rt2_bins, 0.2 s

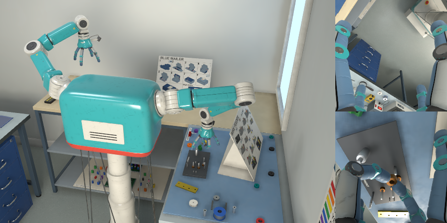R 240 -417 104, -1 1 -100, -87 -50 0, 8, tips 0 -11 111, 77 0 122, 0 11 111, -78 0 121. L 407 308 489, 1 0 -100, 0 -100 0, 126, tips 0 73 123, 73 0 123, 0 -73 123, -73 0 123. Base. Camera -1269 -544 1175, 85 19 -49, 22 -98 0

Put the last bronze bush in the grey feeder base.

0 129 128 128 128 128 128 255 128 128 128 128 128 128 128 128 128 128 128 128 130 128 127 128 128 128 0 128 128 128 128 128 128 128 128 128 128 128 128 126 128 128
